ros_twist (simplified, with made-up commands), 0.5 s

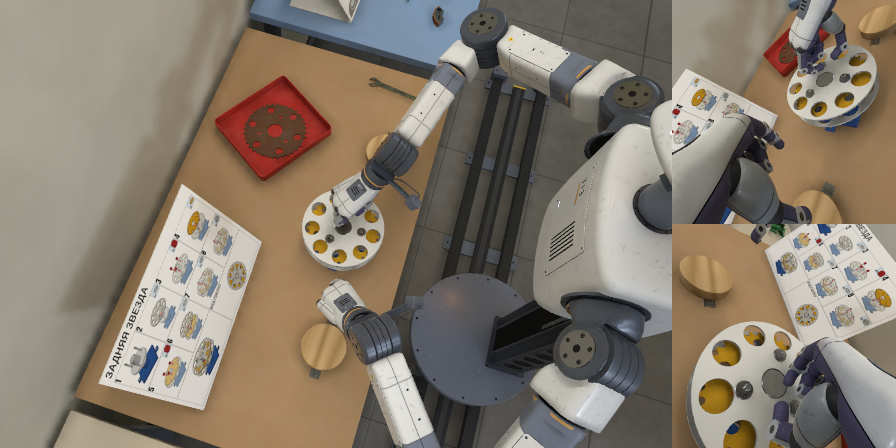R 506 -26 128, 0 -1 -100, 67 74 0, 9, tips 17 30 106, 18 64 108, 6 44 74, -10 40 65, -21 39 59. L 459 196 195, 0 1 -100, -76 66 1, 49, tips 15 -3 124, 15 -91 125, 6 -44 74, -10 -40 66, -22 -39 60. Base. Camera 449 434 1321, 7 -34 -94, -96 -29 4

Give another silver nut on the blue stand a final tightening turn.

right_twist: {linear: {x: -0.054, y: 0.035, z: -0.020}, angular: {x: 0.00, y: -0.01, z: 1.07}}
right_gripper: {position: 0.009}
right_thumb: {thumb_x: 0.000, thumb_y: 0.000, thumb_z: 0.000}
right_index: {index_x: 0.000, index_y: 0.000, index_z: 0.000}
right_middle: {middle_x: 0.000, middle_y: 0.000, middle_z: 0.000}
right_ring: {ring_x: 0.000, ring_y: 0.000, ring_z: 0.000}
right_little: {little_x: 0.000, little_y: 0.000, little_z: 0.000}
left_twist: {linear: {x: 0.000, y: 0.000, z: 0.000}, angular: {x: 0.00, y: 0.00, z: 0.00}}
left_gripper: {position: 0.049}
left_thumb: {thumb_x: 0.000, thumb_y: 0.000, thumb_z: 0.000}
left_index: {index_x: 0.000, index_y: 0.000, index_z: 0.000}
left_middle: {middle_x: 0.000, middle_y: 0.000, middle_z: 0.000}
left_ring: {ring_x: 0.000, ring_y: 0.000, ring_z: 0.000}
left_little: {little_x: 0.000, little_y: 0.000, little_z: 0.000}
cmd_vel: {linear: {x: 0.000, y: 0.000}, angular: {z: 0.000}}
